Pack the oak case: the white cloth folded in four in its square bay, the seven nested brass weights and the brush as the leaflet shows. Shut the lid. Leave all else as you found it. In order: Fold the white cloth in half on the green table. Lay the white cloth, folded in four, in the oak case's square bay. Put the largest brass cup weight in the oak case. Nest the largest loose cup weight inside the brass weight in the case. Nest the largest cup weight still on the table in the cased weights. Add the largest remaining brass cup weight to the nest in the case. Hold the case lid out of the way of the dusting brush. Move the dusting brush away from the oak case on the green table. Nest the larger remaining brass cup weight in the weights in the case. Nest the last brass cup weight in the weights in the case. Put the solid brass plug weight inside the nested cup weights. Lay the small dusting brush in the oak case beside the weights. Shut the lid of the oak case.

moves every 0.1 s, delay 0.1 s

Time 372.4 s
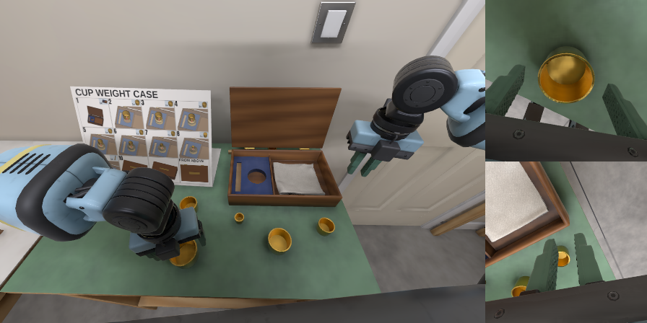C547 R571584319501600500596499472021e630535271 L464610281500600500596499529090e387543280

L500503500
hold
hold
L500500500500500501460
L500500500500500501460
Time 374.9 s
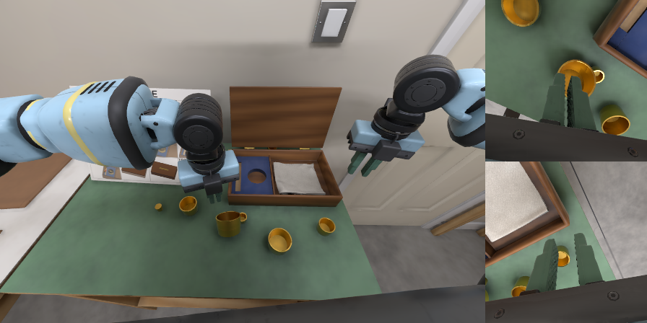C547 R571583318501600500596499472021e630535271 L483593305500600500596500529000e407534290

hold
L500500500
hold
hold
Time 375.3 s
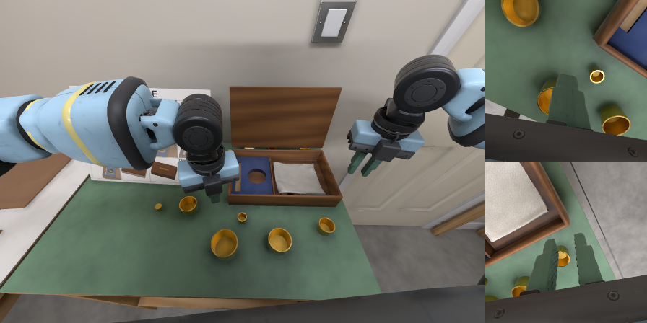C547 R571583318501600500596499472021e630535271 L483593305500600500596500529000e407534290

hold
L504504489500503500540
L507508476500506500540
L509510469500508500540
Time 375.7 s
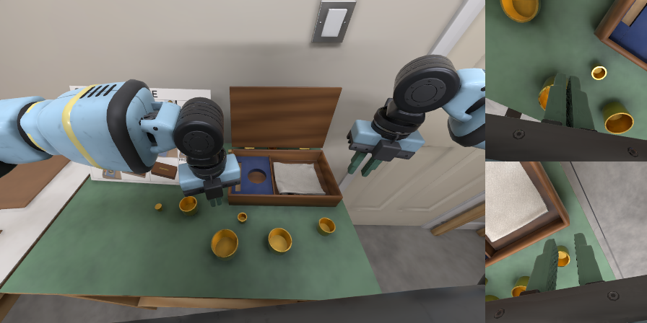C547 R571583318501600500596499472021e630535271 L484594302500600500597500526010e407534290

L509510468500508500540
L508509471500507500540
L507508477500506500540
L504504487499504500529
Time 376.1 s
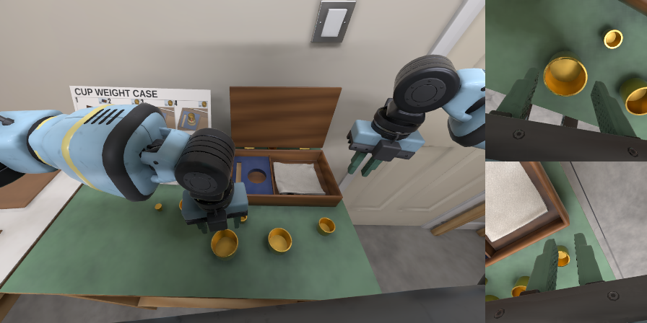C547 R571583318501600500596499472021e630535271 L488598289500600501599500515068e410537292

L501501495
hold
hold
L501512500e501503501
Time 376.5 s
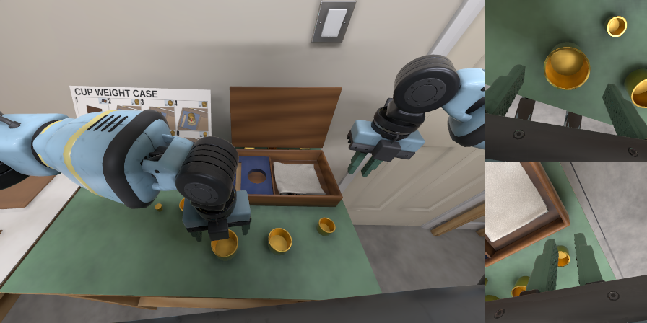C547 R571583318501600500596499472021e630535271 L488599286500600500599500512090e411537292

L501523499
L501525499
L501520499
L501518499
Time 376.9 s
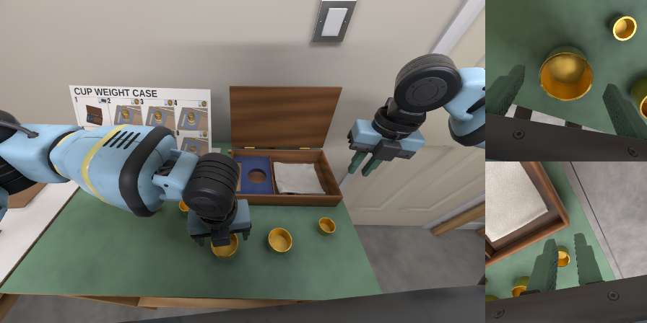C547 R571583318501600500596499472021e630535271 L489607286500600499599500512090e412541292

L500517500
L500511500
L500503500
hold
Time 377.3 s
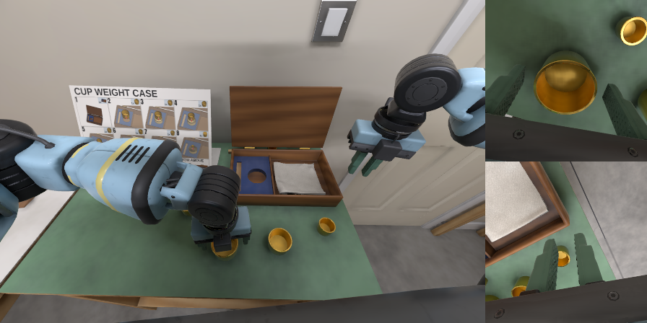C547 R571583318501600500596499472021e630535270 L489613286500600500599500512090e413545293

hold
L500500500500500500460
L500500500500500500460
L500500500500500500460
L500500500500500500460
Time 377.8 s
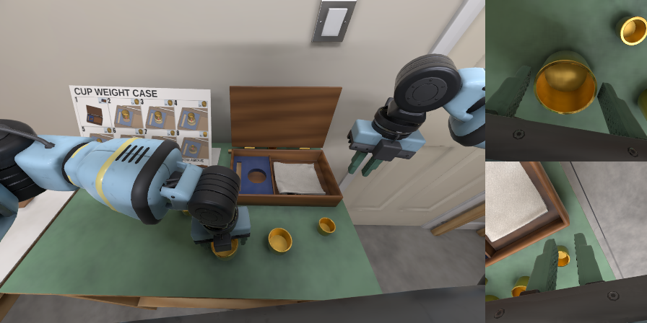C547 R571583318501600500596499472021e630535271 L489613286500600500599500512070e413545293

L500500500500500500490
L500500500500500500490
L500500500500500500490
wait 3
L500494500
L500484500
L500471501
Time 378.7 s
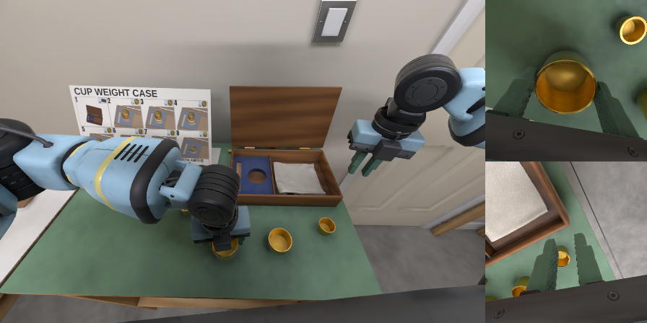C547 R571583318501600500596499472021e630535270 L489611286500600500599500512065e413544293

L501460503e499476499
L506461513e502475499
L512473528
L516486540
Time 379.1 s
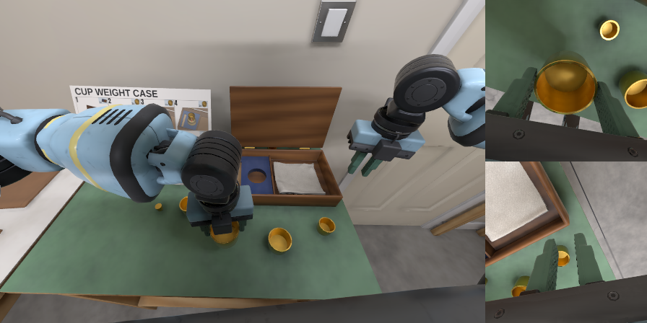C547 R571584319501600501596499472021e630535271 L490597290500600500599500512065e413537293

L517496545
L519497547
L519498546
L518499546
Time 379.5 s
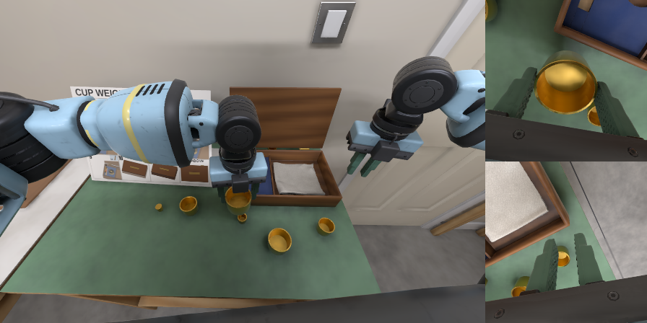C547 R571584318501600500596499472021e630535271 L498595310500600499599501512065e421536295

L518499547e531500504
L518499547501500499500e533500503
L518499546e536501501
L516498540
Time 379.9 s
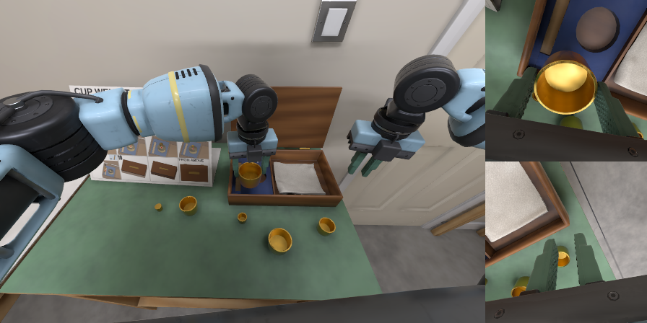C547 R571583318501600500596499472021e630535271 L506594329500600499599500512065e434537296

L513499531
L508500520
L504499509
hold
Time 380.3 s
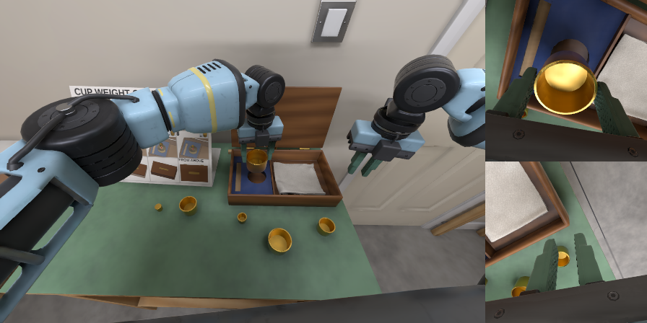C547 R571583318501600500596499472021e630535271 L511595341500600500599500512065e448538295

L500499500
hold
L500507500
L502519500
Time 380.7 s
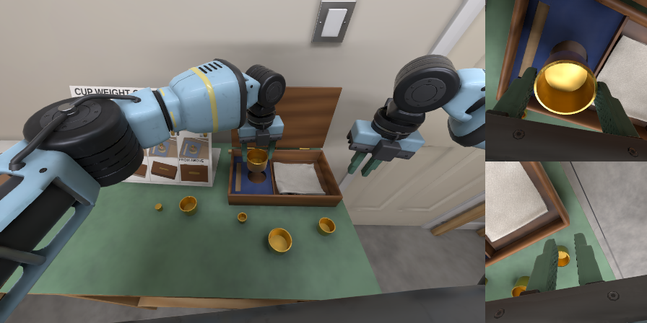C547 R571583318501600500596499472021e630535271 L511595341500600500599500512065e449538295

L503528500
L502530501
L501526501
L501519500
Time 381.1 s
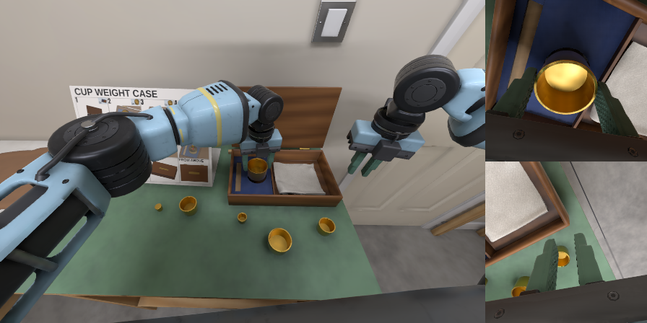C547 R571583318501600500596499472021e630535271 L512607342500600500599500512065e450544295

L500511499
L500504500
hold
hold
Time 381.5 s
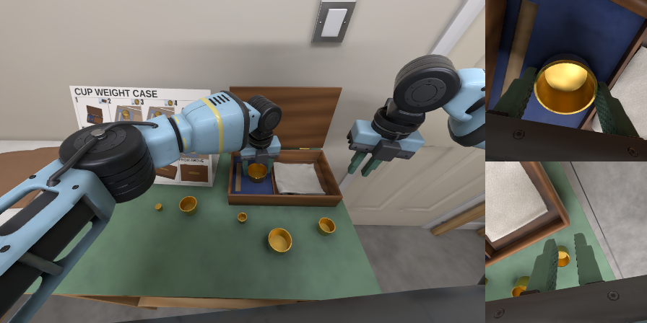C547 R571583318501600500596499472021e630535271 L512611342500600500599500512065e450548295

R488504492500499500540 L500500500500500500517
R475509484500497500540 L500498500
R465512478500496500540 L500489499
R460514475500496500540 L499477499e497484501
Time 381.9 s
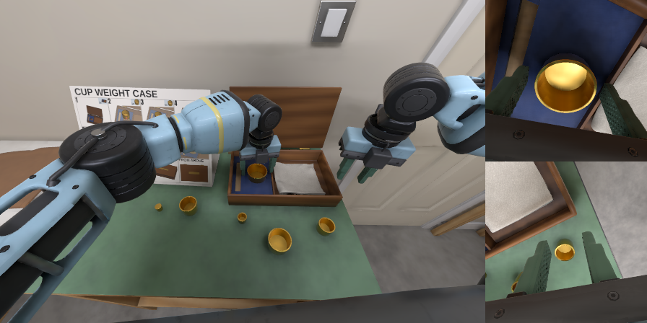C547 R564586314501600501597499474045e629535273 L512610342500600500599500512082e451548295

R458515473500496501531 L493467497e488478502
R457515473500496501500 L485463492500499500500e476476502
R457515472499495500500 L472473486500496500500
R456514473499495500500e469500528 L460484481500494500500
